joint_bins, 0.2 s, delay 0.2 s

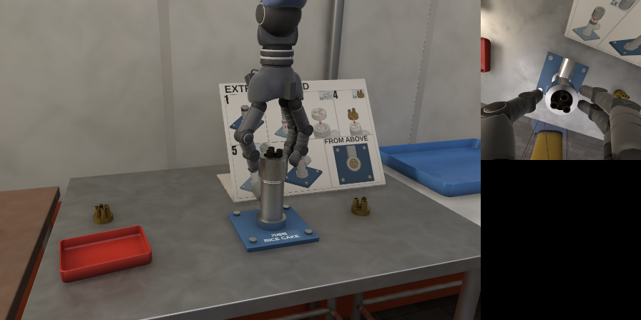R joints 135 16 -136 101 -52 36 -100, 778 -77 159, 1 0 -100, 1 -100 0, 64, tips 0 -44 177, 15 43 178, -15 43 178. Torso joints 519. Camera 208 360 401, 80 -51 -33, -53 -85 1

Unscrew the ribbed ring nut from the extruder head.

121 133 140 126 114 123 200 108 128 128 128 128 128 128 128 128 128 128
